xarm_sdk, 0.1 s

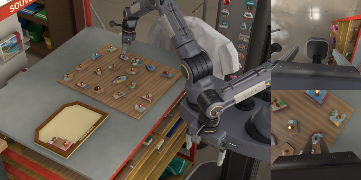R -73 -720 61, 13 -17 -98, -78 -62 0, 23. L 440 66 236, 0 0 -100, 0 -100 0, 110. Base. Camera 1308 476 1281, -60 -49 -63, -62 78 -1
right.set_servo_cartesian([-73.5, -719.8, 61.1, 179.9, -12.1, -51.5])
right.set_gripper_position(174)
left.set_servo_cartesian([440.3, 65.6, 236.1, -179.9, 0.1, 0.0])
left.set_gripper_position(850)
base.move(0.0, 0.0, 0.0)

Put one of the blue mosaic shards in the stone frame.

right.set_servo_cartesian([-73.0, -720.6, 55.3, 179.9, -12.1, -51.5])
left.set_servo_cartesian([440.3, 65.5, 236.1, -180.0, 0.1, 0.0])
